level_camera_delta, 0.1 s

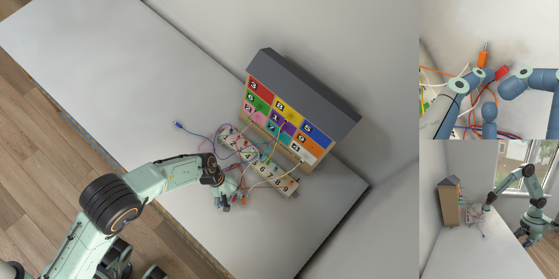R 106 1256 307, 48 86 -15, -82 50 27, 10, tips 0 -1 147, 17 10 108, -16 10 108. Base. Camera 1284, 1 92 38, 100 -1 0

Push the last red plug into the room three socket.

R496505524500500500499t500500500i500500500m500500500 B500500500
